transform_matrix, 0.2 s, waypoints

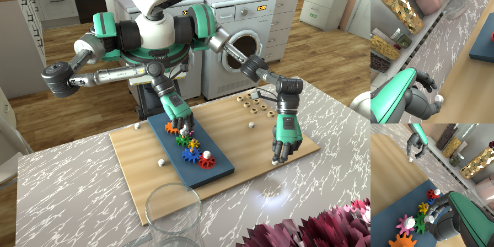R 541 0 868, 2 3 -100, 91 42 3, 12, tips 15 33 124, 24 60 125, 6 60 125, -10 42 56, -22 41 51. L 697 275 828, -1 0 -100, -94 34 1, 28, tips 15 -26 124, 24 -69 126, 6 -69 126, -10 -40 66, -21 -39 60. Base. Camera 1172 -166 1447, -74 20 -65, 27 96 0
right matrix: -0.424 0.906 0.024 0.541 0.906 0.423 0.028 0.000 0.015 0.034 -0.999 0.868; gripper: 0.012; thumb: 0.015 0.033 0.124; index: 0.024 0.060 0.125; middle: 0.006 0.060 0.125; ring: -0.010 0.042 0.056; little: -0.022 0.041 0.051
left matrix: -0.342 -0.940 -0.007 0.697 -0.940 0.342 -0.002 0.275 0.004 0.006 -1.000 0.828; gripper: 0.028; thumb: 0.015 -0.026 0.124; index: 0.024 -0.069 0.126; middle: 0.006 -0.069 0.126; ring: -0.010 -0.040 0.066; little: -0.021 -0.039 0.060
base: 0.000 0.000 0.000

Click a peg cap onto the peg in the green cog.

right matrix: -0.424 0.905 0.023 0.542 0.905 0.424 0.028 0.000 0.016 0.033 -0.999 0.868; gripper: 0.000; thumb: 0.019 0.064 0.110; index: 0.021 0.044 0.119; middle: 0.005 0.045 0.118; ring: -0.010 0.041 0.057; little: -0.021 0.041 0.051
left matrix: -0.337 -0.942 -0.005 0.699 -0.942 0.337 -0.002 0.281 0.004 0.003 -1.000 0.826; ring: -0.010 -0.040 0.065
base: 0.000 0.001 0.000
